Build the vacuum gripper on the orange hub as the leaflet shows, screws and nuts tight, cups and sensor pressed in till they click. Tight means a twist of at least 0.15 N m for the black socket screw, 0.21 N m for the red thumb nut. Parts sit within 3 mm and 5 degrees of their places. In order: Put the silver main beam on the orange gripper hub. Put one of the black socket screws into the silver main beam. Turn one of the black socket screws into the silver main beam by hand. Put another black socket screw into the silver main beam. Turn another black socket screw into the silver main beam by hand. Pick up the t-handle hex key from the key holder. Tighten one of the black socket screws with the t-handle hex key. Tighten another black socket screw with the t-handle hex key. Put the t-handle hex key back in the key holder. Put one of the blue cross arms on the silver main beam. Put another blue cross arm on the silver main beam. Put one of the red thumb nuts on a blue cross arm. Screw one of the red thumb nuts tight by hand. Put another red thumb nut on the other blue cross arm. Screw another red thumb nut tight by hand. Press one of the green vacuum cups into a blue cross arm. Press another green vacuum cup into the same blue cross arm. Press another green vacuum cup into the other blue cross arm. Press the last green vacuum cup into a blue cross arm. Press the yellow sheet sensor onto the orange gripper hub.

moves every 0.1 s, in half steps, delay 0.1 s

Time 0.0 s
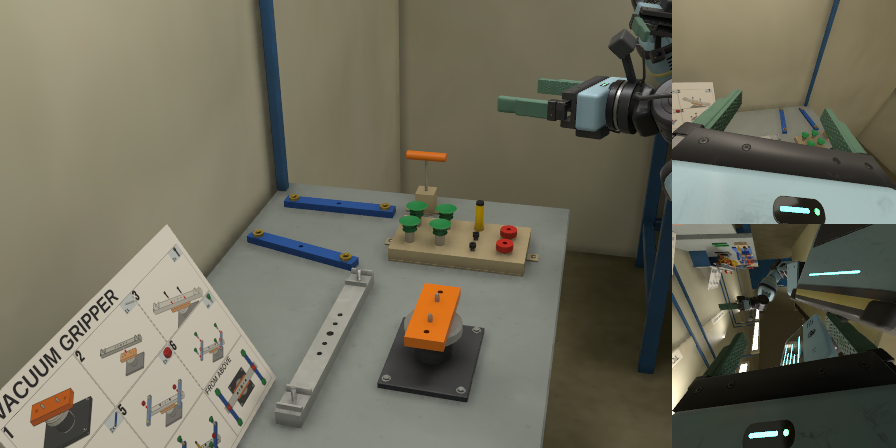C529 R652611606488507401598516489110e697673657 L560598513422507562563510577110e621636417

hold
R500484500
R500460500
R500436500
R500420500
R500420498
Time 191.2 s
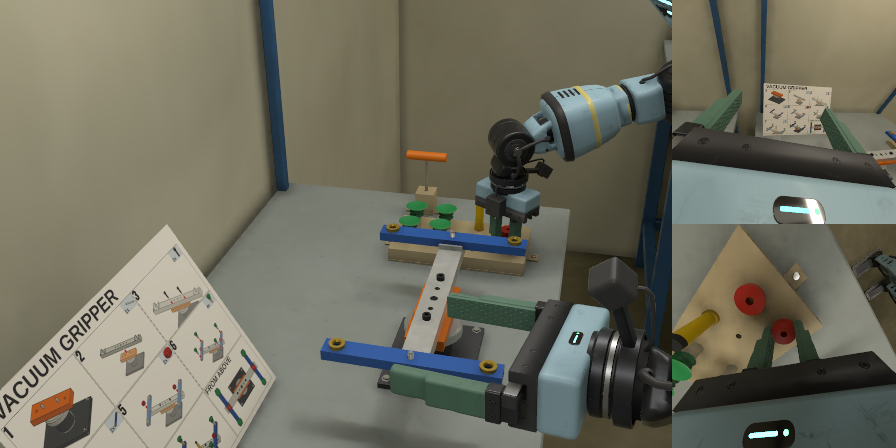C529 R573699577501600500567500426029e646623574 L512598378411507546546510588110e591636295

R493418486500480500500
R487408471500470500500
R478412455500464500500
R469422440500460498500e468466490 Le500500498
R464436428500456498500e457464486
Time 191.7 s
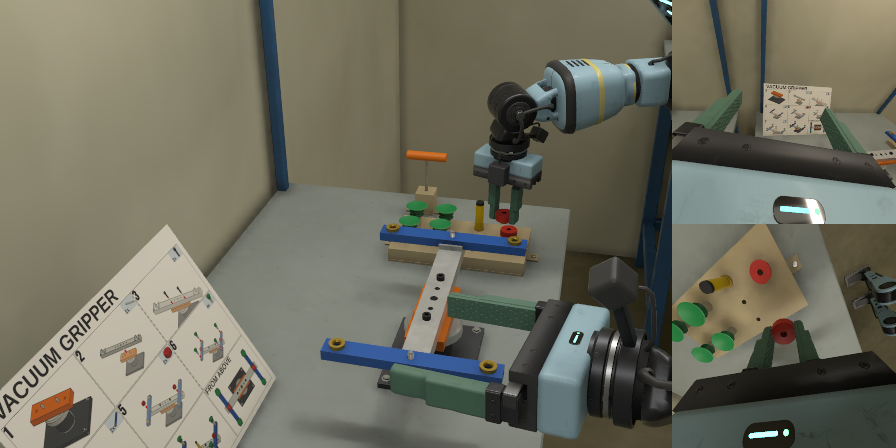C529 R570678571500600500581500442029e646617573 L512597378411507546546510588110e591636295

R460446418500454500500
R456456414498452500500
R456468412498452500500
R455476408500450500500
R453482406500448500500e436478467
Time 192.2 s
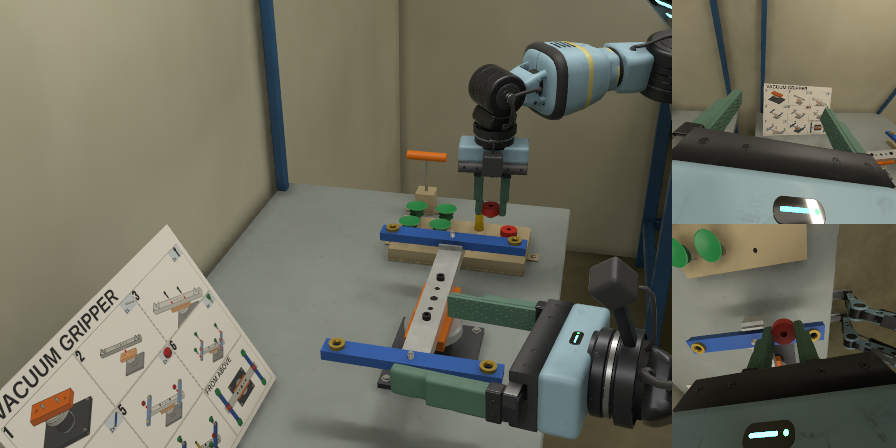C529 R559664549501600499598499482029e633610568 L512598378411507546546510588110e591636295

R453486406500446500500
R453490408500446500500
R455494408500448500500
R455498406498448500500
R453500406498448500500e435494445
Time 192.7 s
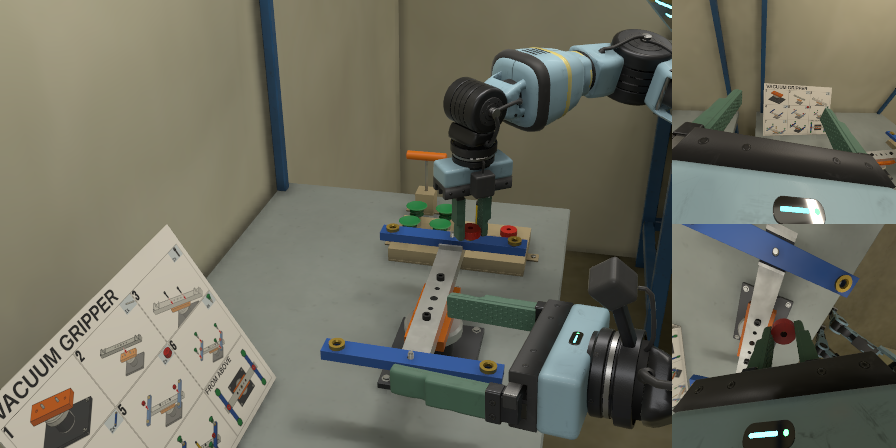C529 R546661524501600500595499532029e614606558 L512598378411507546546510588110e591636295

R453502406500448502500
R453504406500450502500
R453508408500452500500
R453508408500454500500
R453512406500456502500
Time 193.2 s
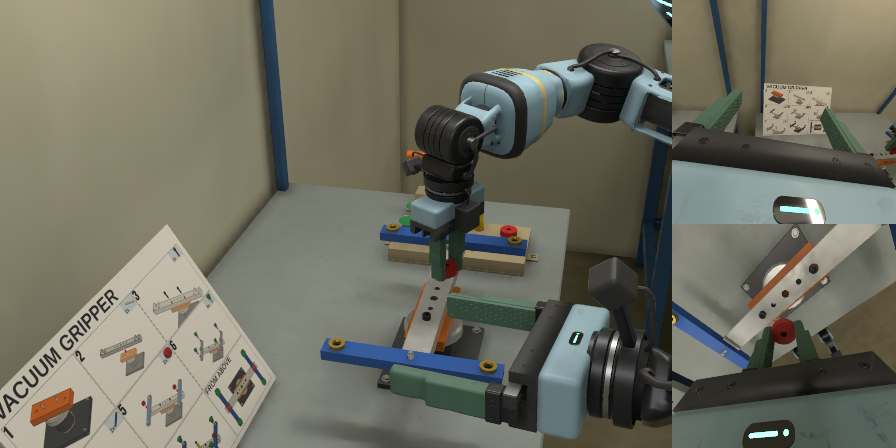C529 R533662498501600500569499572029e596606540 L512598378411507546546510588110e591636295

R453514408500460502500
R454514412500464502500
R462514424500470502500e464510420
R469514438500478500500e477510433
R478510459500486502500e484508453
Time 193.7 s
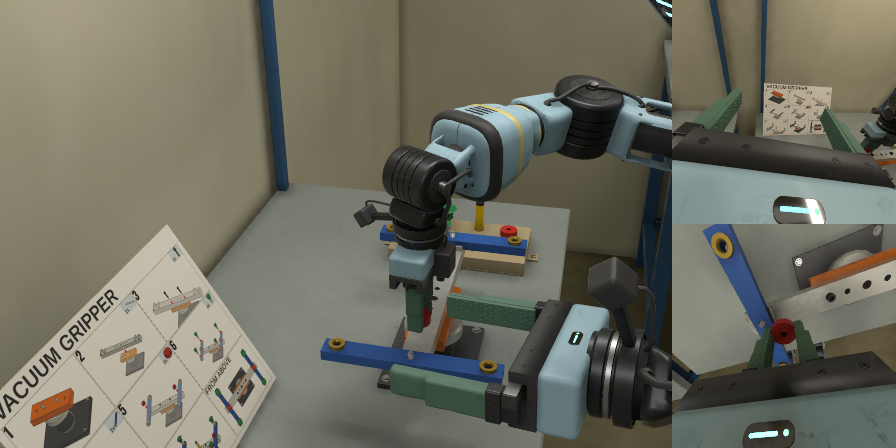C529 R521665474501600500539500592029e583610517 L512598378411507546546510588110e591636295

R487506475500492502500
R495506490500496500500
hold
hold
hold
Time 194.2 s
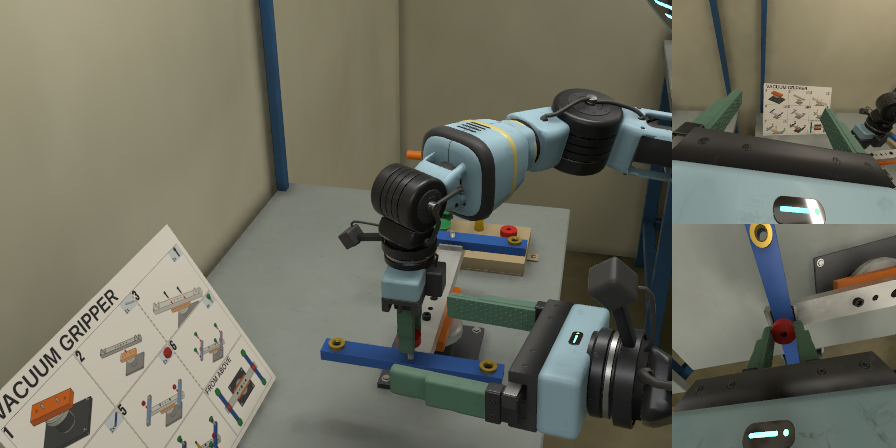C529 R518667467501600500531500595029e581612510 L512598378411507546546510588110e591636295

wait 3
R500504500
R502508500
R502510500
R502510500
R502510500
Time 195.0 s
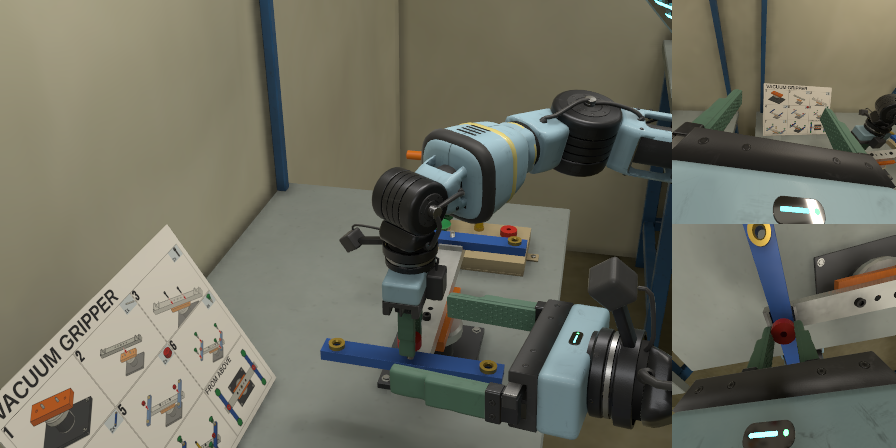C529 R518669467501600500531500595029e581613510 L512598378411507546546510588110e591636295

R500510500
R500510500
R500508500
R500510500
R498510502
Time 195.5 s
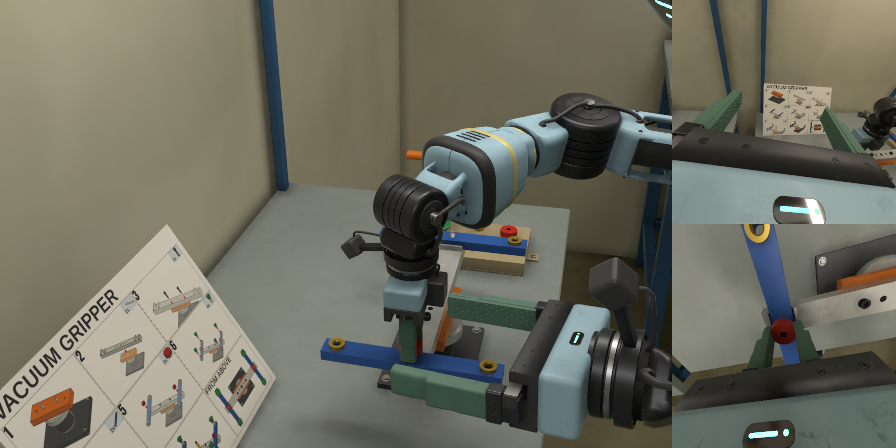C529 R518671467501600500531500595029e581614511 L513597378411507546546510588110e591636295

R500500500
hold
hold
hold
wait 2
R498500502500546500500
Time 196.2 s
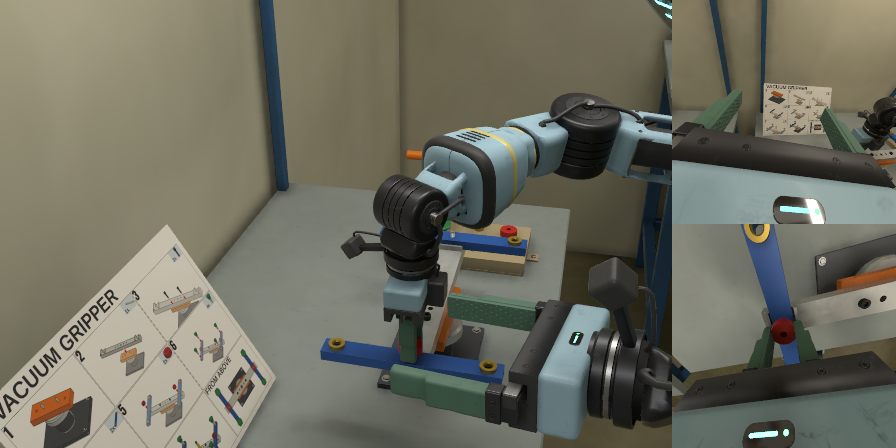C529 R518671467501600500531500595028e581614511 L512598378411507546546509588110e591636295

R498500502500592500500
R498500502502610500500
R500500502502610500500
R500500502500610500500
R500500502500612498500
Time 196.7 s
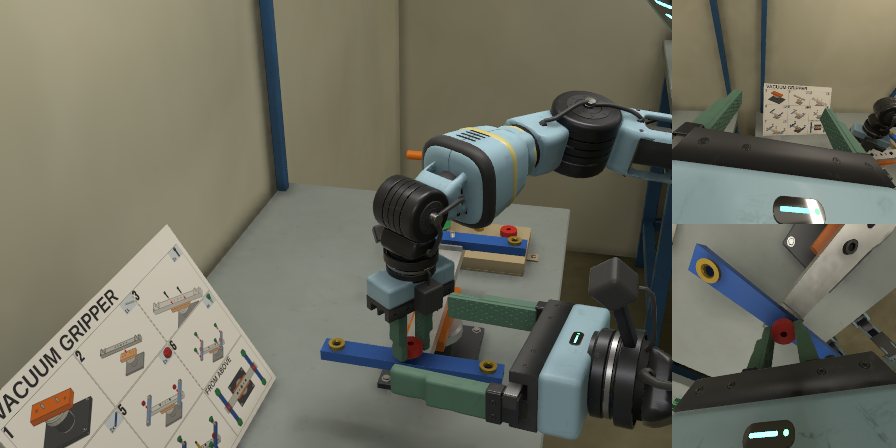C529 R518671467501600500588499548028e581613510 L512598378411507546546510588110e591636295

R500502504502612498500e502488494
R502502504500610498500
R502502504500610498500
R502502504500610498500
R502502502500610498500
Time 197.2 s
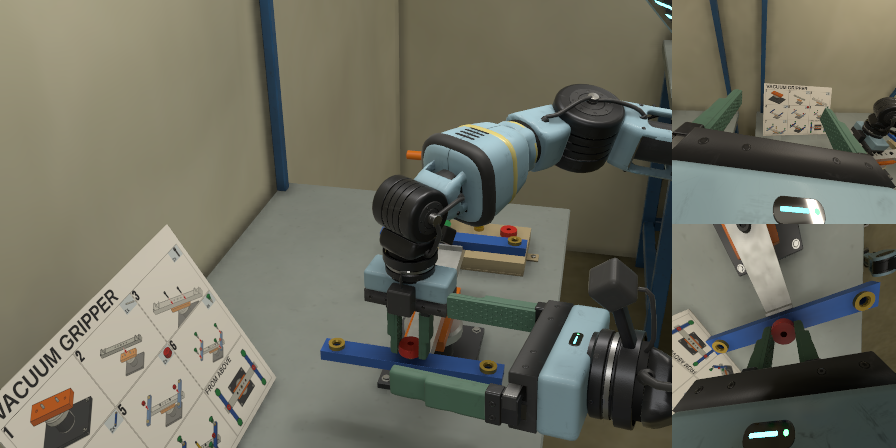C529 R518671467501600500586499449028e581610510 L512598377411507546546509588110e591636295

R504502502500610498500
R504502502500612498500e502486496
R504502502498612498500
R504502502498610498500
R504502502498610498500
